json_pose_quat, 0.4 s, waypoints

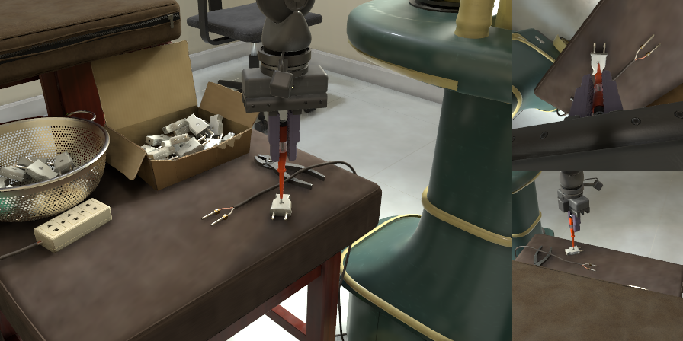R 73 397 109, 0 1 -100, 57 82 1, 14. Camera -411 885 464, 65 -58 -49, -68 -74 -2
{"arm": {"position": [0.073, 0.397, 0.109], "rotation": [0.000, -0.297, -0.955, -0.005], "gripper": 0.014}}

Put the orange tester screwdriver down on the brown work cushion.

{"arm": {"position": [0.074, 0.397, 0.116], "rotation": [0.004, -0.261, -0.965, -0.007], "gripper": 0.005}}
